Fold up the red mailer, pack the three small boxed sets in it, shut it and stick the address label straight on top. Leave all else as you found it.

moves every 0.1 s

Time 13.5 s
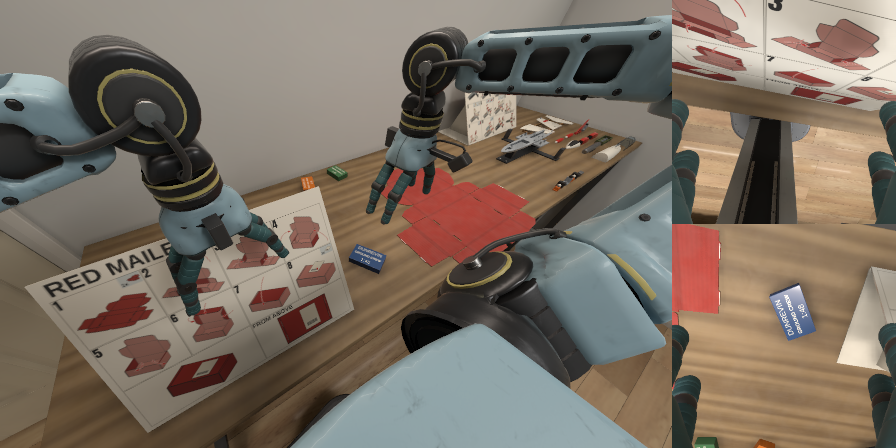C545 R532570336500600500425500434112t519434631i519566631m481566631r481434631e593512289 L465568294500600500575500566112t519566631i519434631m481434631r481566631e411527241 E458546

R500499498 L500500498
B499499500
B498495500
B495489499
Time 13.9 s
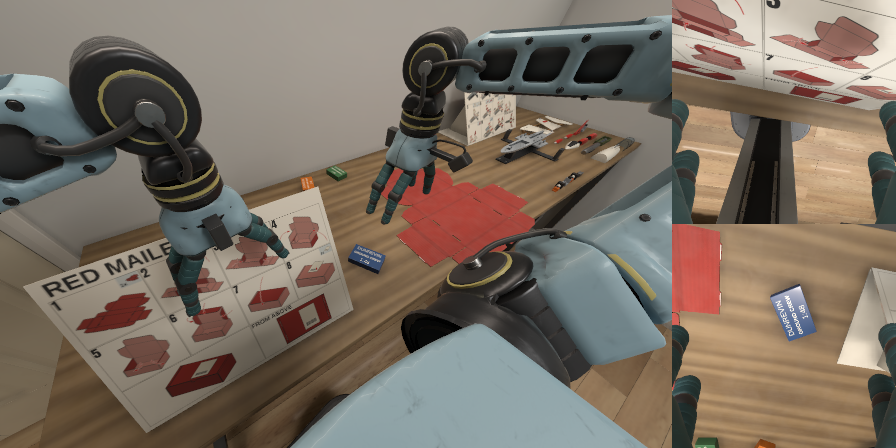C545 R533570336500600500425500434112t519434631i519566631m481566631r481434631e593512289 L465568294500600500575500566112t519566631i519434631m481434631r481566631e412527241 E458546

B493483499
L503499500 B490478498
B488473498
B486468497
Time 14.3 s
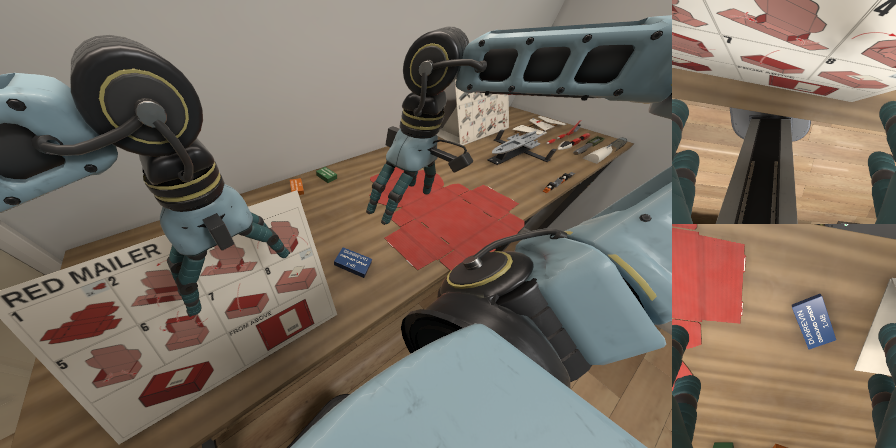C545 R533570336500600500425500434112t519434631i519566631m481566631r481434631e592512289 L465568294500600500575500566112t519566631i519434631m481434631r481566631e410527240 E458546

B484463497
B481458497
B479454497
B478450496
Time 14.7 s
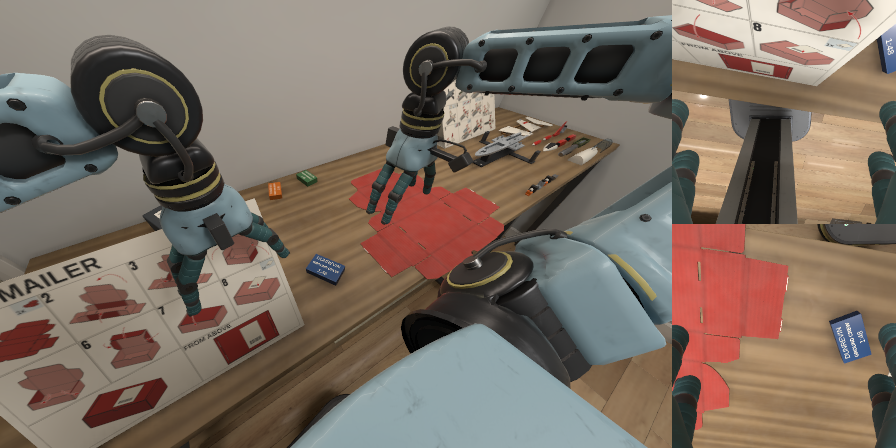C545 R533570336500600500425500434112t519434631i519566631m481566631r481434631e594512289 L465568294500600500575500566112t519566631i519434631m481434631r481566631e412527241 E458546

R501500499 B477446496
B475443496
B474441496
B472438495
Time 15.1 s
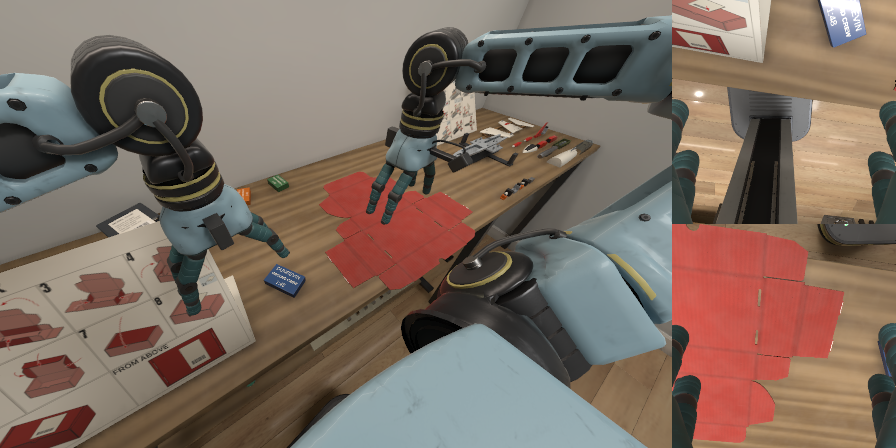C545 R532571336500600500425500434112t519434631i519566631m481566631r481434631e590512288 L465568294500600500575500566112t519566631i519434631m481434631r481566631e408527240 E458546

B471436495
B471434495
B471433495
B470433495
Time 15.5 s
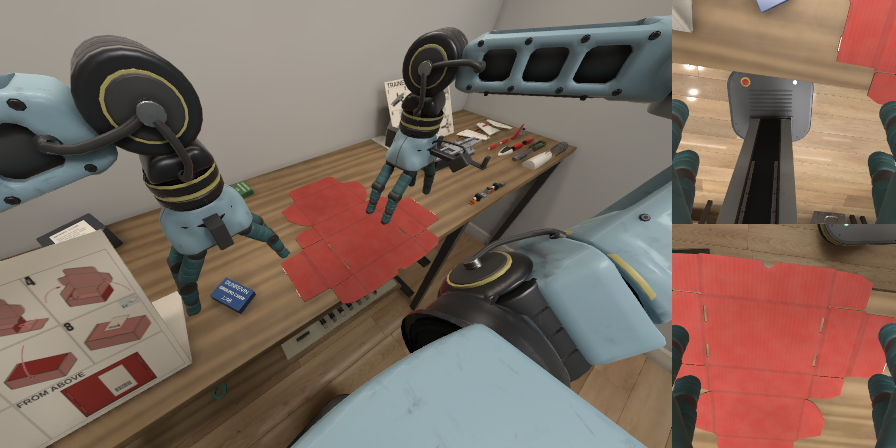C545 R532571336500600500425500434112t519434631i519566631m481566631r481434631e589512288 L465568294500600500575500566112t519566631i519434631m481434631r481566631e408527239 E458546

B470433495
B470433495
B471434495
B471435495
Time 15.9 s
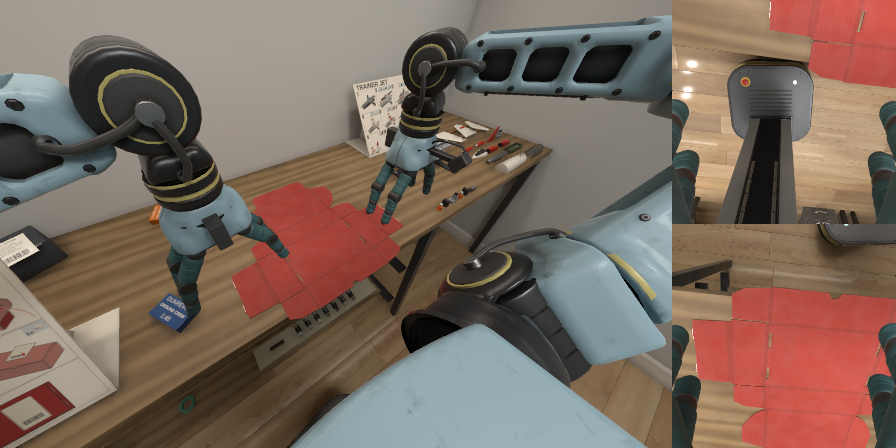C545 R532570336500600500425500434112t519434631i519566631m481566631r481434631e589512288 L465568294500600500575500566112t519566631i519434631m481434631r481566631e408527239 E458546

B472436496
B473439496
B474442496
B475445495
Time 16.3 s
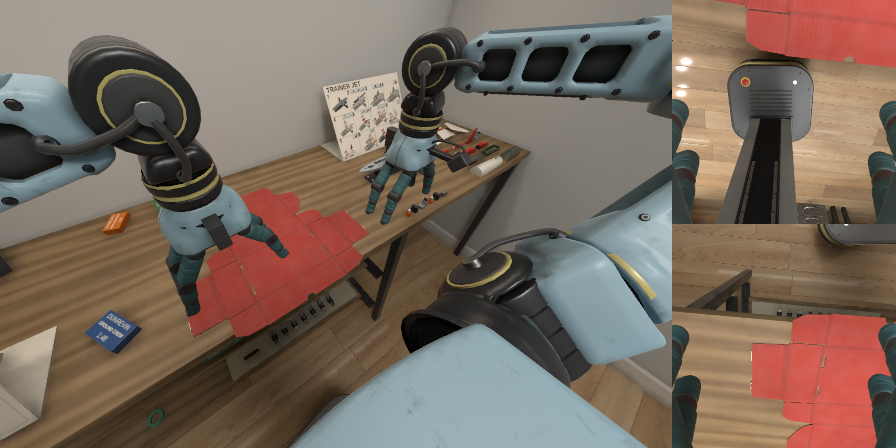C545 R532571336500600500425500434112t519434631i519566631m481566631r481434631e592512289 L465568294500600500575500566112t519566631i519434631m481434631r481566631e411527240 E458546

B477447496
B479451496
B481456497
B482461497
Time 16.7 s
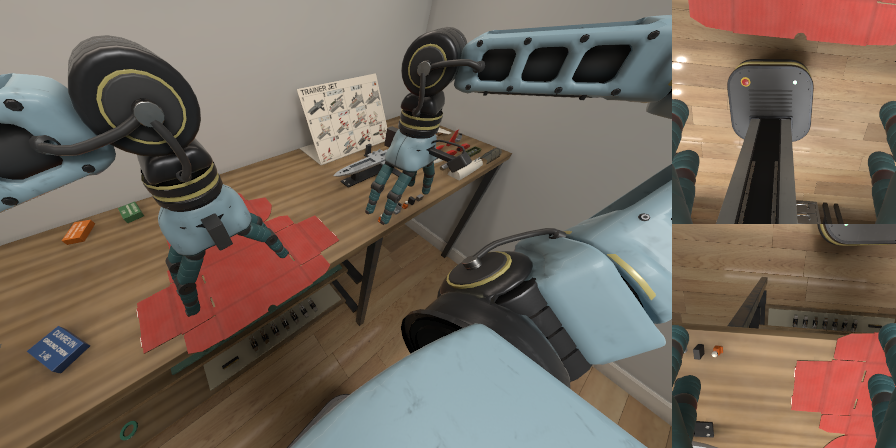C545 R532571336500600500425500434112t519434631i519566631m481566631r481434631e590512288 L464568294500600500575500566112t519566631i519434631m481434631r481566631e408527239 E458546

B484465498
B486469498
B489475498
B492480498
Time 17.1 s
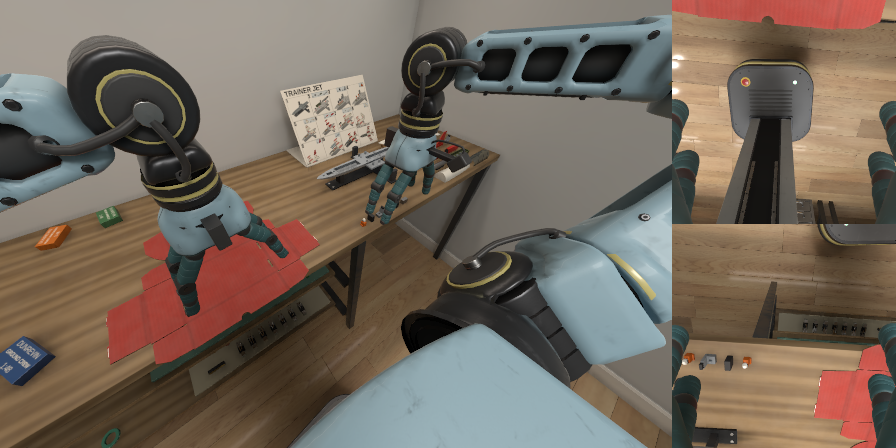C545 R532571336500600500425500434112t519434631i519566631m481566631r481434631e591512289 L464568294500600500575500566112t519566631i519434631m481434631r481566631e409527240 E458546

B494486499
B496491500
hold
hold
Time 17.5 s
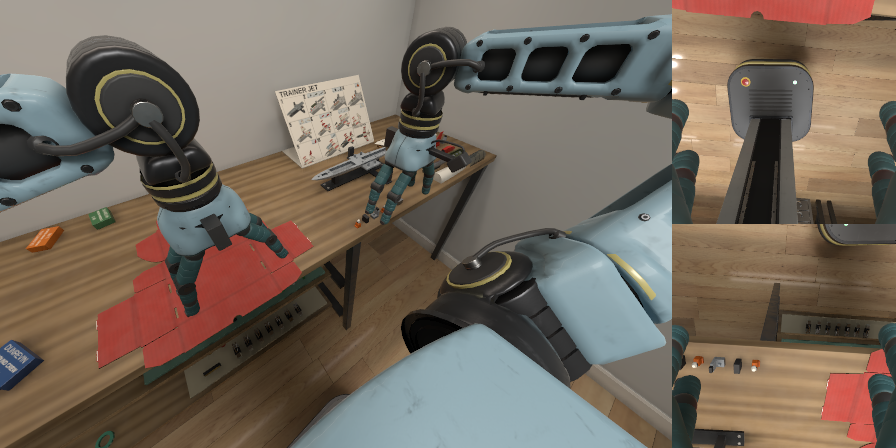C545 R532570336500600500425500434112t519434631i519566631m481566631r481434631e592512289 L464568294500600500575500566112t519566631i519434631m481434631r481566631e411527240 E458546

hold
hold
hold
hold
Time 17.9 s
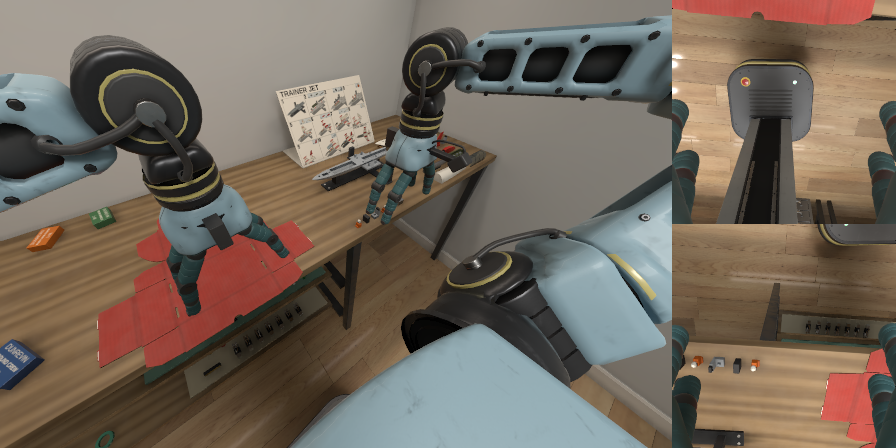C545 R532571336500600500425500434112t519434631i519566631m481566631r481434631e593512289 L465568294500600500575500566112t519566631i519434631m481434631r481566631e411527241 E458546

hold
hold
E503500
E521501
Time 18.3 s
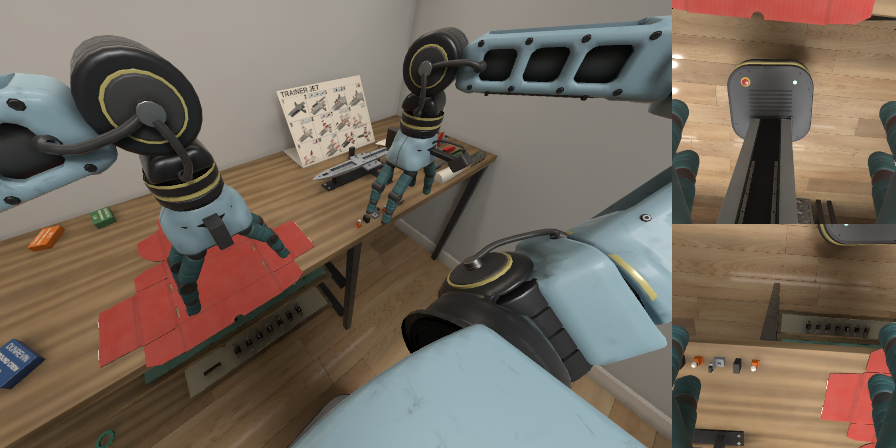C545 R533570336500600500425500434112t519434631i519566631m481566631r481434631e593512289 L465568294500600500575500566112t519566631i519434631m481434631r481566631e412527241 E459546

E551503
E585506
E609507
E615508
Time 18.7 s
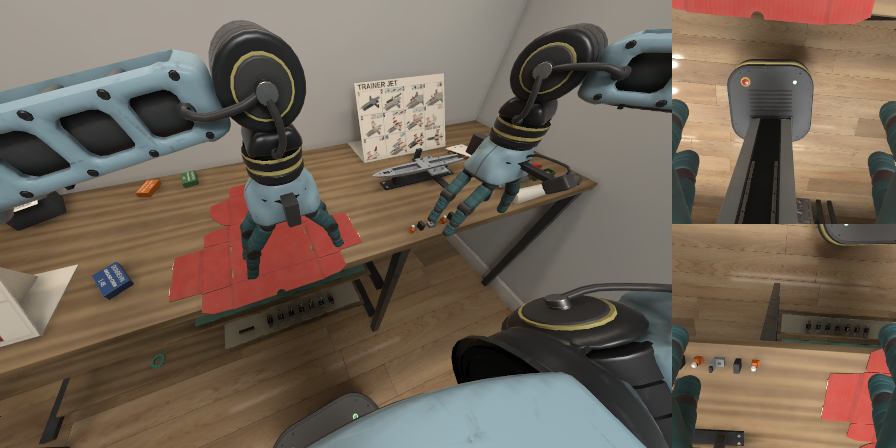C546 R561570323500600500409500458112t519434631i519566631m481566631r481434631e606511261 L484568302500600500590500543112t519566631i519434631m481434631r481566631e418526265 E475547

E602507
E571505
hold
hold
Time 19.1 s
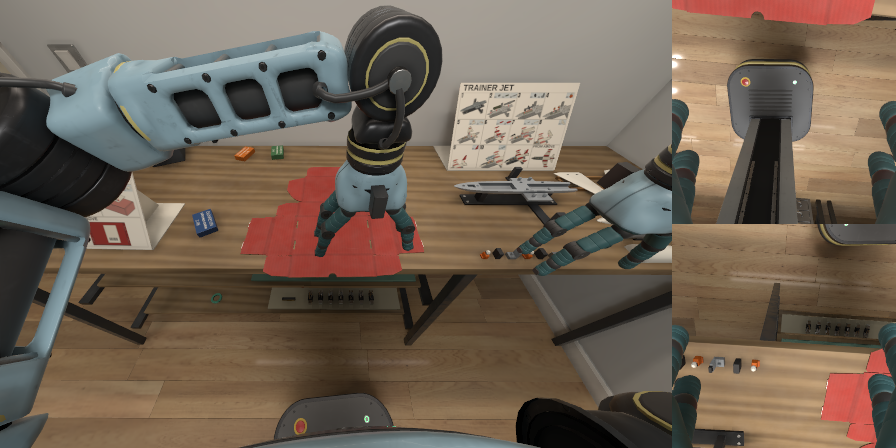C548 R591570296500600500400500493112t519434631i519566631m481566631r481434631e611511222 L511567303500600500600500507112t519566631i519434631m481434631r481566631e437526293 E496548

hold
hold
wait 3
R498500501501500501500
R492501506503499506500
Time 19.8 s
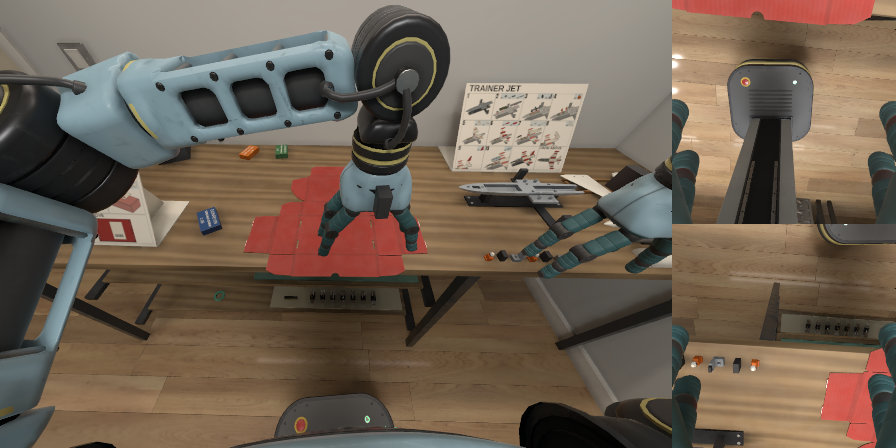C548 R591570295500600500400500494112t519434631i519566631m481566631r481434631e610511221 L512567303500600500600500506112t519566631i519434631m481434631r481566631e437526293 E496548

R483503517508499514500e509511504
R471502530514498524500e515518507
R460499544520499534500e520526510
R452490558526501543500e525535515
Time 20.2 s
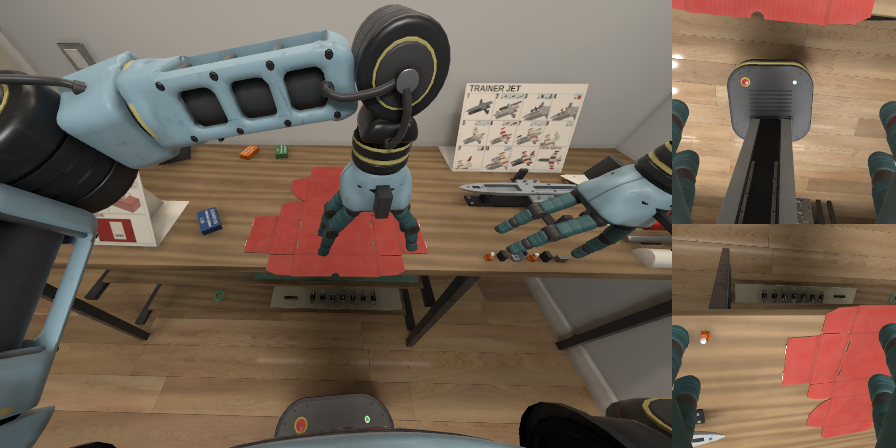C548 R583570304477597512403478491112t519434631i519566631m481566631r481434631e615516223 L512567303500600500600500506112t519566631i519434631m481434631r481566631e437526293 E496548

R449478570531505550500e527543520
R453464581534511555500e527551526
R463454589534518558500e524556532
R480452596531526559500
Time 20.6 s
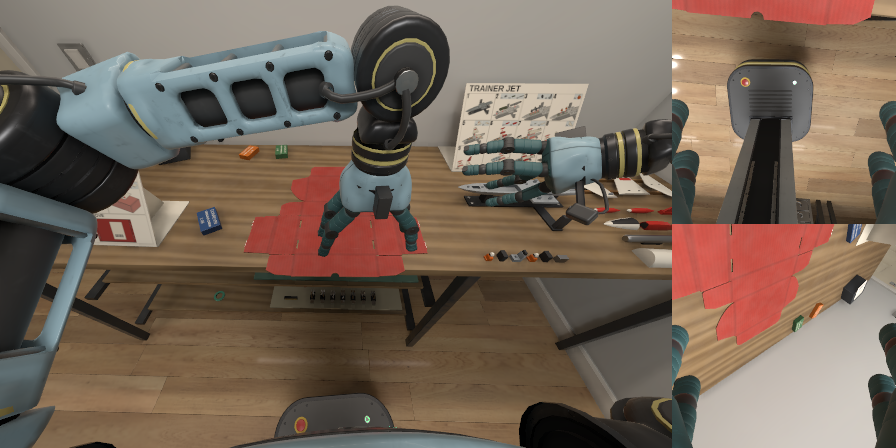C548 R566560330432558545430431482112t519434631i519566631m481566631r481434631e624531232 L512568303500600500600500506112t519566631i519434631m481434631r481566631e437526293 E496548

R498461599524534557500
R512480600515541552500
R518508596503545545500
R516537588492545537500
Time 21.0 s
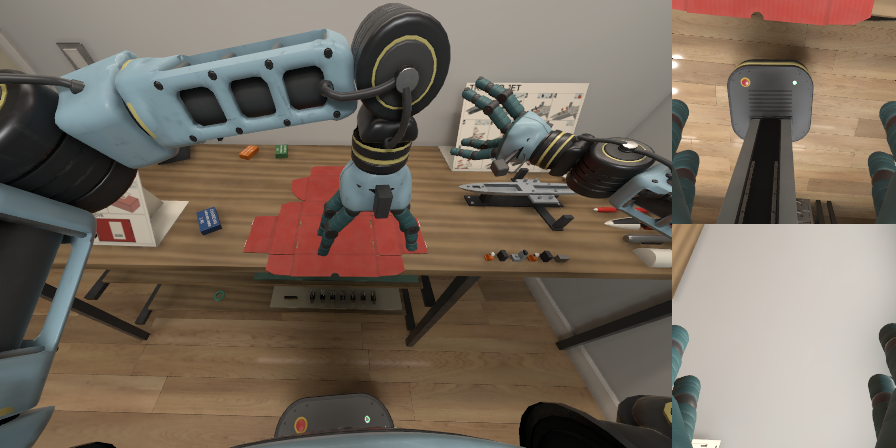C548 R569552368445500583480403487112t519434631i519566631m481566631r481434631e626551248 L512567303500600500600500506112t519566631i519434631m481434631r481566631e437526293 E496548

R506561574482543528500e480545562
R492579557473538518500
R479592537467532509500
R470592519465525502500
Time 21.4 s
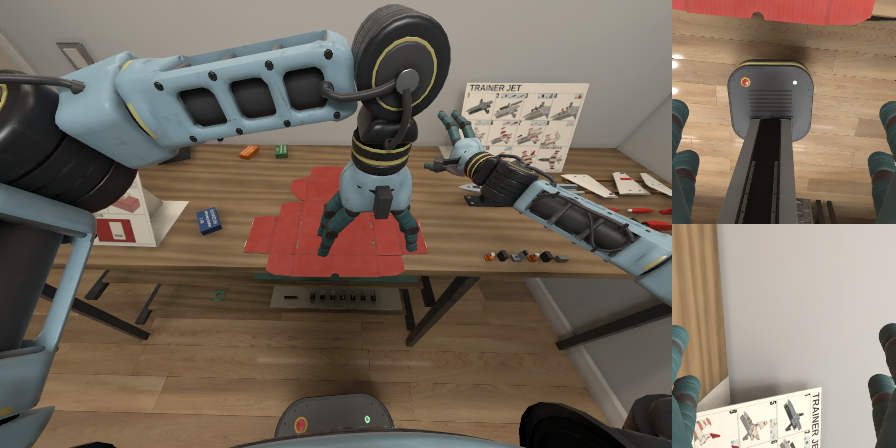C548 R568578388482519596502402520112t519434631i519566631m481566631r481434631e619565267 L512567302500600500600500506112t519566631i519434631m481434631r481566631e437526293 E496548

R466583504466519497500e468519544
R467569494470513494500e471511537
R471554489475509493500e475506530
R478537488482506494500
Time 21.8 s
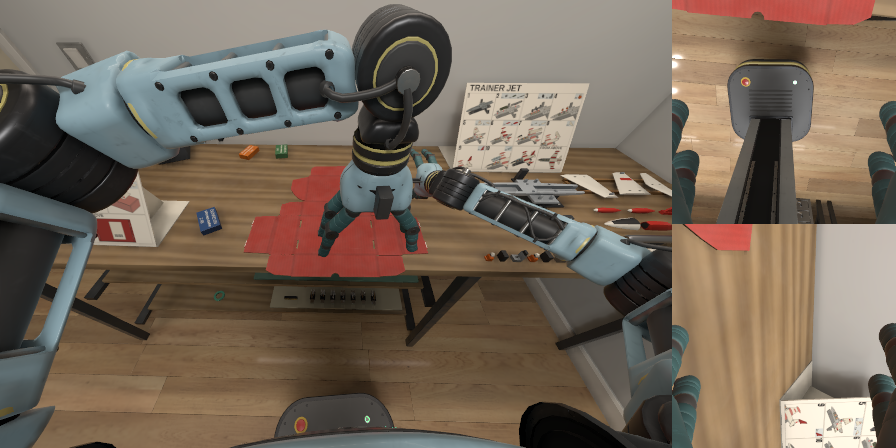C548 R559600387496547588503412547112t519434631i519566631m481566631r481434631e610570280 L512567302500600500600500506112t519566631i519434631m481434631r481566631e437526293 E496548

R486521491489503496500
hold
R498502498498500499500
hold
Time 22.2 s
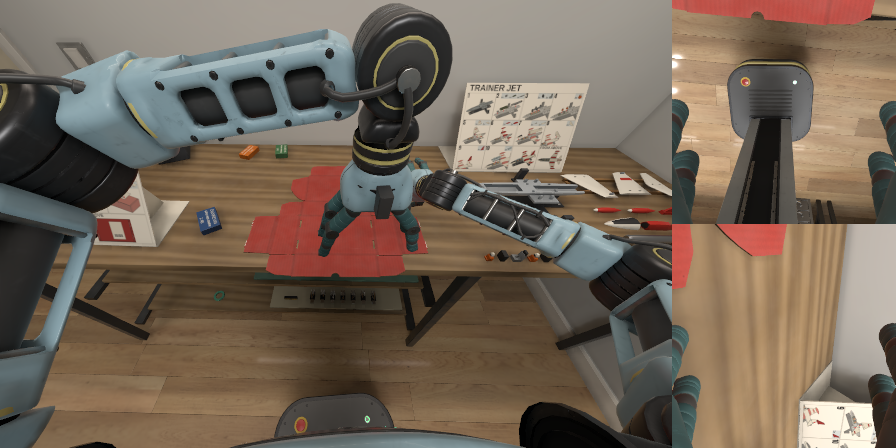C548 R556606385501556583501417556112t519434631i519566631m481566631r481434631e607570283 L512567302500600500600500506112t519566631i519434631m481434631r481566631e437526293 E496548

R499499499
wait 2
L500500498499499499500
L504502497496497495500
L511504494492494490500e494505502
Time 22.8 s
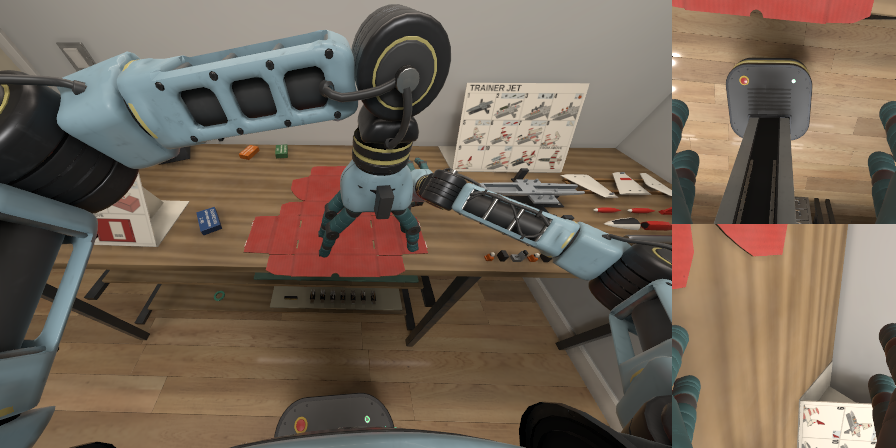C548 R556606385501556583501417556112t519434631i519566631m481566631r481434631e607570283 L513567302501600499600499508112t519566631i519434631m481434631r481566631e437526293 E496548

L519505492486489483500e490508503
L527503490480483476500e486511503
L535498492473476470500e481517504
L541489498467469464500e477521504
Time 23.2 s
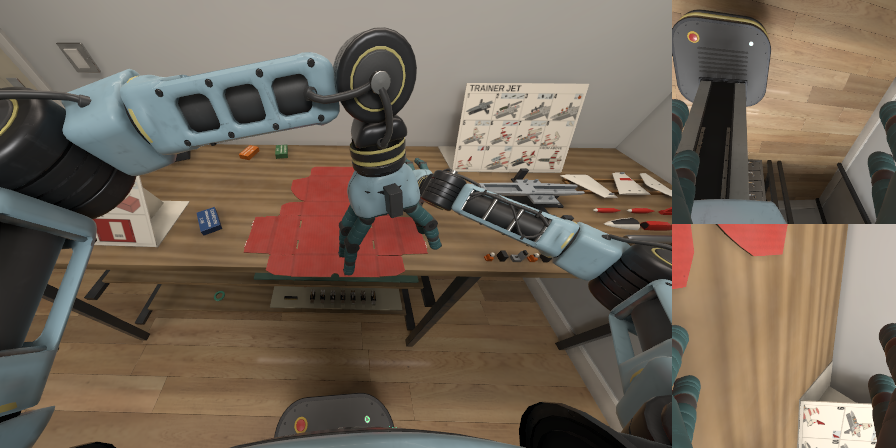C548 R556606385501556583501417556112t519434631i519566631m481566631r481434631e607570283 L522569299526595481594479526112t519566631i519434631m481434631r481566631e433530294 E496548

L543478509460461461500e473525503
L541468527454453458500e471528502
L532461551448445457500e466531499
L516460580443438457500e465534497
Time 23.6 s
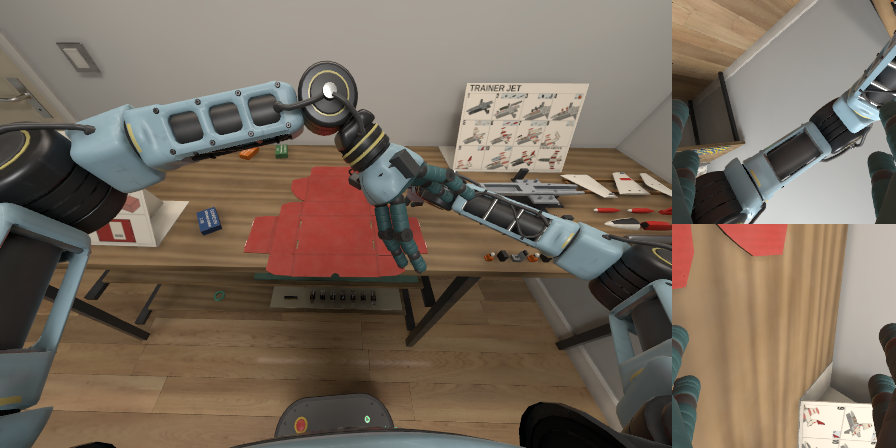C548 R556606385501556583501417556112t519434631i519566631m481566631r481434631e607570283 L537559305576557468555471579112t519566631i519434631m481434631r481566631e425537295 E496548

L493468607439433458500e464534494
L464487629437429460500e465536492
L434512639436426463500
L405534639435425463500
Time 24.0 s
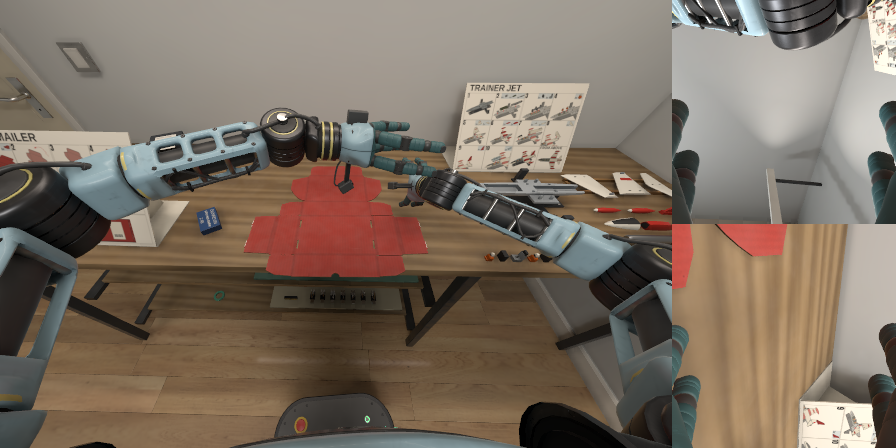C548 R556606385500556583501417556112t519434631i519566631m481566631r481434631e607570283 L532551345598508519479531593112t519566631i519434631m481434631r481566631e413548292 E496548

L382550626437426463500
L367566604440427464500e474534484
L362580575444431467500e477529484
L368589544449437472500e480527484
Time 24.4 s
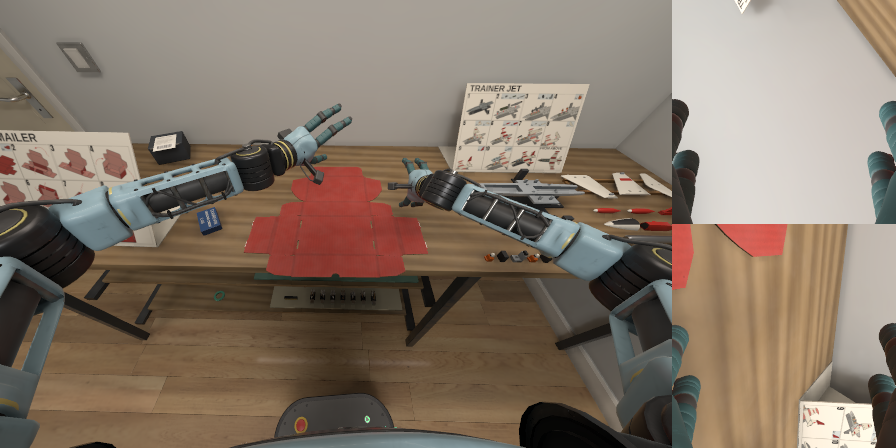C548 R556606385501556583501417556112t519434631i519566631m481566631r481434631e608570282 L496567382563510577455585526112t519566631i519434631m481434631r481566631e404558287 E496548

L381588518456444477500e483521485
L400579499463452483500e487517487
L422564489470461487500
L445547486478472492500
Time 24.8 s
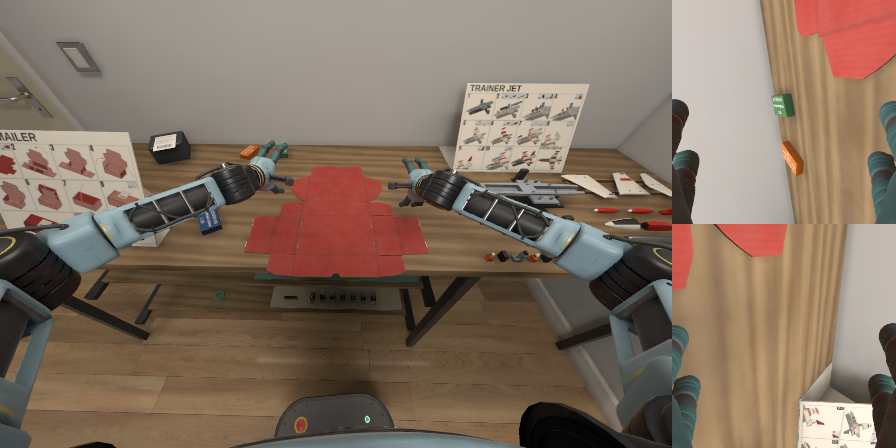C548 R556606385501556583501417556112t519434631i519566631m481566631r481434631e608570283 L454598389512546588488589456112t519566631i519434631m481434631r481566631e398564282 E496548

L467528488486482495500
L484513493
hold
hold
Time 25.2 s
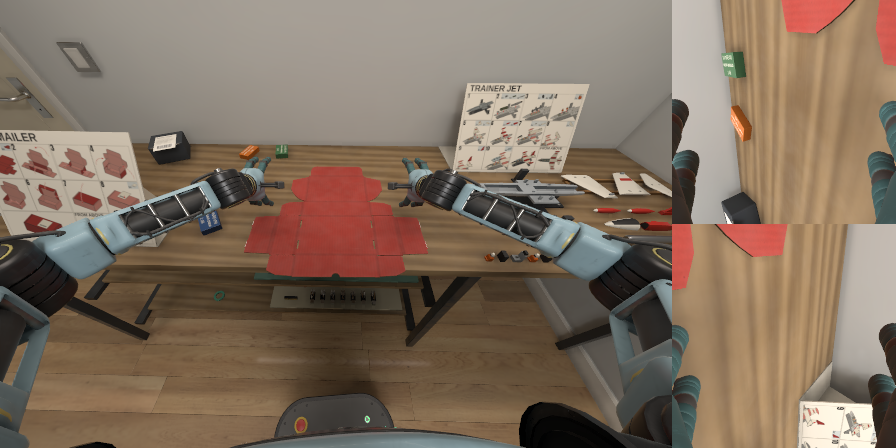C548 R556606385501556583501417556112t519434631i519566631m481566631r481434631e608570283 L446606386501556583499583444112t519566631i519434631m481434631r481566631e397566281 E496548

L500500499
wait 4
L500499498
hold
hold
hold
R500510499 L500510499
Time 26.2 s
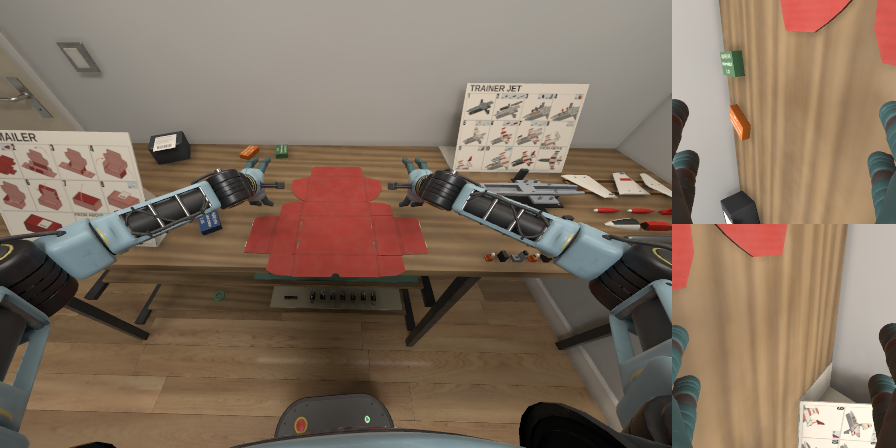C548 R556606385501556583501417556112t519434631i519566631m481566631r481434631e608570283 L446606386501556583499583444112t519566631i519434631m481434631r481566631e397566281 E496548

R500520499 L499520499
R500524499 L500524499
R499521498 L500520498
R500515498 L500514498
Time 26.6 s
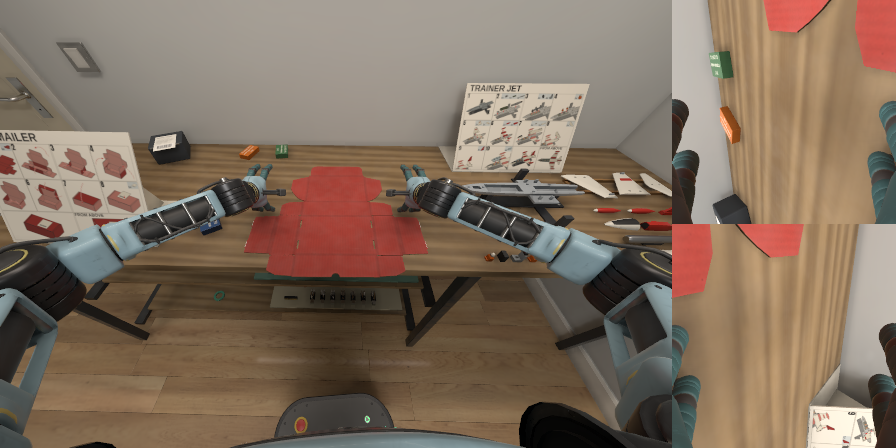C548 R556612385501556583501417556112t519434631i519566631m481566631r481434631e607573282 L445612386501556583499583444112t519566631i519434631m481434631r481566631e398569281 E496548

R500511497 L500510497
L499507498
Rr500497499
Rt500495498r500495498 Lt500504498r500504498
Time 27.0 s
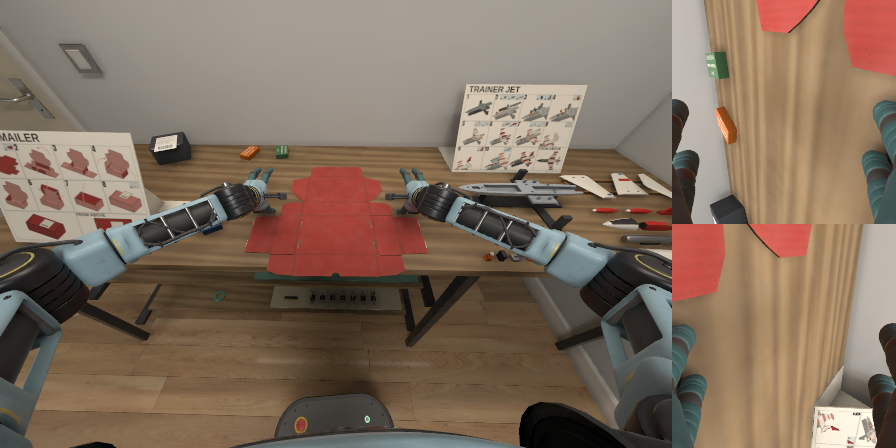C548 R556614385501556583501417556112t519438633i519566631m481566631r481438633e606574283 L446614386501556583499583444112t519562632i519434631m481434631r481562632e398570282 E496548

R500505501t500494498r500494498 L500505501t500505498r500505498
Rt500493497r500493497 Lt500506498r500507498
Rt500492497r500492497 Lt500507498r500508498
R500504499r500491497 L500503499t500508497r500508497
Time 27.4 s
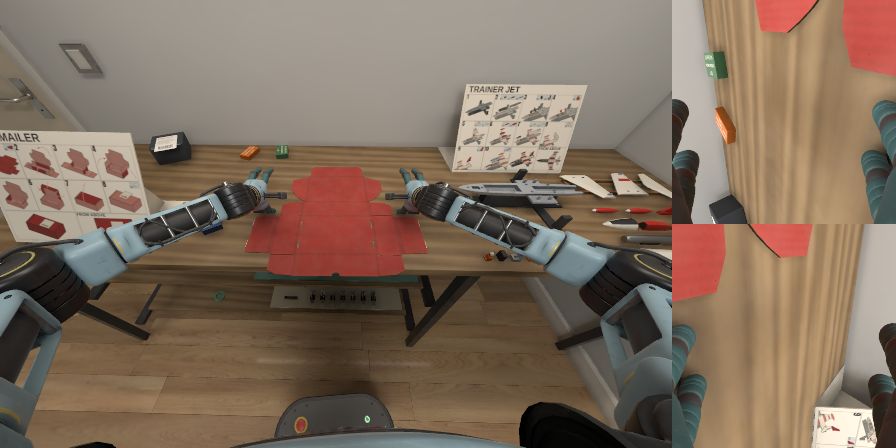C548 R556614386501556583501417556112t519438632i519566631m481566631r481438632e606574284 L446614387501556583499583444112t519562633i519434631m481434631r481562633e399570282 E496548

R500501494t500491497r500491497 L499501495t500508497r500509496
R500500488t500490496r500490496 L499500488t500509496
R500500480500501500500r500489495 L499500481t500510496r500510496
R500501473t500490496 L500501474t500510496r500510496
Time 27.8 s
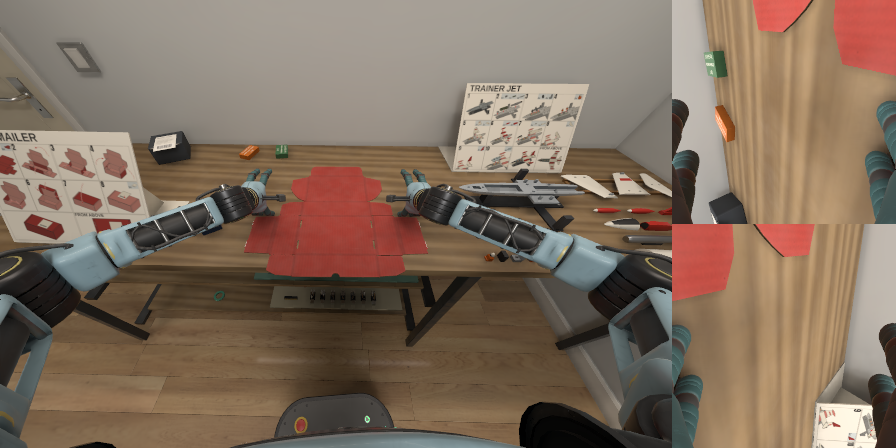C548 R556614382501556583501417556112t519435632i519566631m481566631r481435632e608574281 L445614383501556583500583444112t519565632i519434631m481434631r481564632e396570279 E496548

R500502468t500491496r500491496 L500501470500501500500r500509496e485498486
R500503465r500492496 L500502468e484496485
R500503463500501500500 L500503467
R500503464r500493497 L500503468t500506497
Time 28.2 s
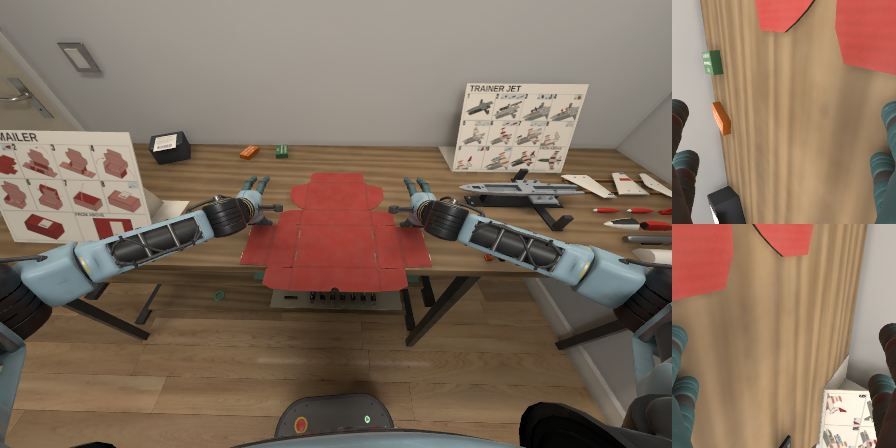C548 R556613370501555583501417555112t519433631i519566631m481566631r481433630e613573276 L446613372502556583499583444112t519567631i519434631m481434631r481567630e391569274 E496548

R500503468e509495488 L500503471
R500501477t500494497 L500501479500501500500
R500496488r500494497 L499496489t500505497
R500485495 L500485496t500505498r500505498
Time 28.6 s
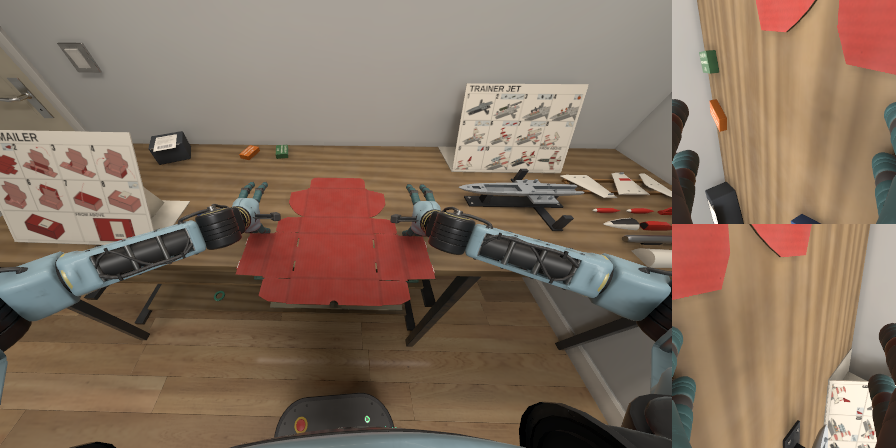C548 R556613363502556583502417556112t519430629i519566631m481566631r481430629e616571272 L445613366503556583499583444112t519570629i519434631m481434631r481570629e388568270 E496548

R500470497t500497498r500496498 L500470497t500503498
R500465496t500503501r500502501 L500465496t500498501r500498501
R500475496t500506503r500505503 L500475496t500495502r500495502
Rr500506503 Lt500495502r500494502
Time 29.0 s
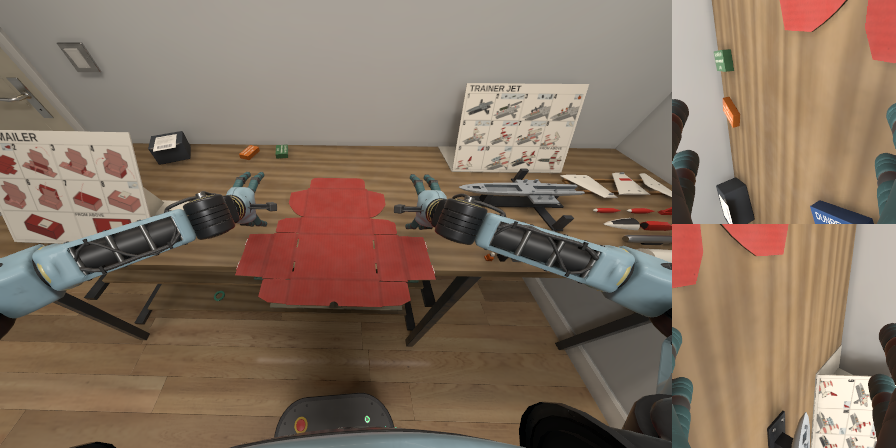C548 R556604362502556583502417556112t519431629i519566631m481566631r481430629e617568271 L445604365503556583499583444112t519570629i519434631m481434631r481570629e386565269 E496548

Lr500496502
Lt500498501
hold
hold
